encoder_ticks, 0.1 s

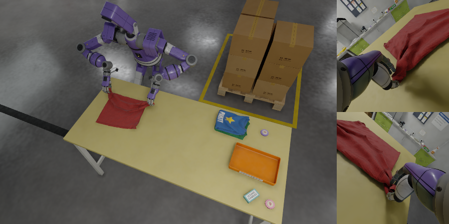R joints 72 64 -84 142 11 -74 79, 373 -153 34, 5 0 -100, 99 15 5, 28, tips 15 25 124, 21 69 125, 4 69 125, -12 69 122. L joints 7 74 -13 139 21 -54 57, 369 258 34, 5 -1 -100, -99 13 -5, 29, tips 15 -25 124, 21 -69 125, 4 -69 125, -12 -70 122. Torso joints 421. Base. Camera 1356 882 1432, -54 -26 -80, -37 93 -5
2868,2771,1090,3661,2177,1211,2942,28,15,25,124,21,69,125,4,69,125,-12,69,122,2126,2889,1898,3628,2292,1428,2691,29,15,-25,124,21,-69,125,4,-69,125,-12,-70,122,421,0,0,2048

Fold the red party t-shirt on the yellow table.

2868,2773,1091,3664,2177,1210,2942,34,15,22,124,21,71,125,4,71,125,-12,72,122,2126,2889,1898,3628,2292,1428,2691,34,15,-22,124,21,-72,125,4,-72,125,-12,-71,122,421,0,0,2048
